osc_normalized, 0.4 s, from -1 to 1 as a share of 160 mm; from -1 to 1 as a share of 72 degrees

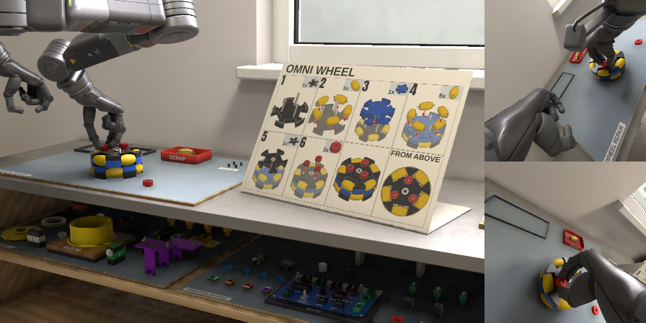R 443 -56 80, 0 0 -100, 94 -35 0, 14, tips 14 32 124, 23 62 125, 6 60 124, -10 41 59, -21 40 53. L 423 154 135, -1 0 -100, -87 49 1, 14, tips 17 -27 106, 17 -67 108, 6 -44 74, -10 -40 66, -21 -39 60. Base. Camera -662 -1024 361, 86 47 -22, 48 -88 -1

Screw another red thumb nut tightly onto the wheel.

[-0.002, 0.001, -0.005, -0.001, 0.000, -0.651, 0.99, 0.000, 0.000, 0.000, 0.000, 0.000, 0.000, 0.000, 0.000, 0.000, 0.001, 0.004, -0.007, -0.007, 0.008, -0.013, 0.000, 0.003, 0.000, 0.000, 0.000, 0.000, 0.72, 0.000, 0.000, 0.000, 0.000, 0.000, 0.000, 0.000, 0.000, 0.000, 0.000, 0.000, 0.000, 0.000, 0.000, 0.000, 0.000, 0.000, 0.000]
